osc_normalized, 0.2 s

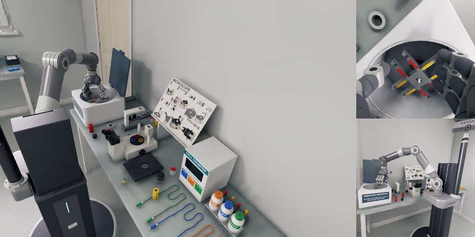R 526 -405 1008, 1 0 -100, 67 74 0, 79, tips 0 -58 176, 30 45 178, 0 44 178, -30 44 178. Base. Camera -955 36 1844, 62 -55 -56, -60 -79 12

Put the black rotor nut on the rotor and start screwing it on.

[-0.212, 0.098, -0.001, -0.001, 0.004, 0.025, 0.21, 0.000, 0.040, 0.000, 0.000, -0.022, 0.000, 0.000, -0.022, 0.000, 0.000, -0.022, 0.000, 0.000, 0.000, 0.000]
